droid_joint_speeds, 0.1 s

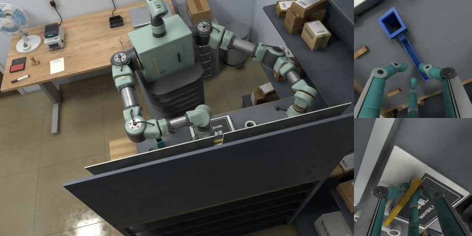R joints 85 14 -91 97 -129 105 61, 471 6 919, 1 3 -100, -98 19 -1, 7, tips 0 -17 146, 3 7 145, -7 7 143. L joints 72 46 -61 64 -145 121 140, 579 407 921, -2 -9 -100, -98 20 0, 30, tips 0 23 147, 20 -11 147, -20 -12 147. Torso joints 377. Base. Camera 1103 -262 2137, -56 13 -82, 40 91 -12

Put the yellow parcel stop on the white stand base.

[-0.04, 0.00, -0.02, -0.01, -0.03, -0.03, 0.01, 0.82, 0.000, 0.000, 0.000, 0.000, 0.000, 0.000, 0.000, 0.000, 0.000, 0.00, 0.00, 0.00, 0.00, 0.00, 0.00, 0.00, 0.79, 0.000, 0.000, 0.000, 0.000, 0.000, 0.000, 0.000, 0.000, 0.000, 0.000, 0.000, 0.000, 0.00]
